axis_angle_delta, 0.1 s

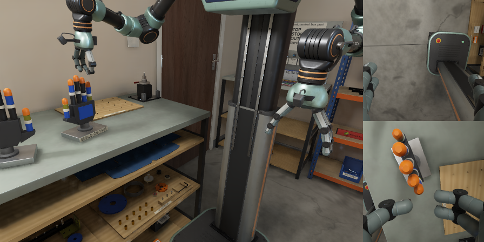R 409 -428 1084, 0 -10 -99, 1 -99 10, 26, tips 0 -22 130, 12 21 130, -12 21 131. L 150 261 987, 0 0 -100, 0 -100 0, 126, tips 0 75 145, 12 -74 147, -12 -74 147. Base. Camera 744 417 1226, -66 -66 -36, -71 70 4

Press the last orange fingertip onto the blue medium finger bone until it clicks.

right position: -0.6 -3.1 -0.2; rotation: 0.35 0.90 -0.25 0.2; thumb: 0.0 0.0 0.0; index: 0.0 0.1 0.0; middle: 0.0 0.0 0.0
left position: 0.0 0.0 0.0; rotation: 0.47 -0.88 -0.09 0.1
base: 0.0 0.0 0.0
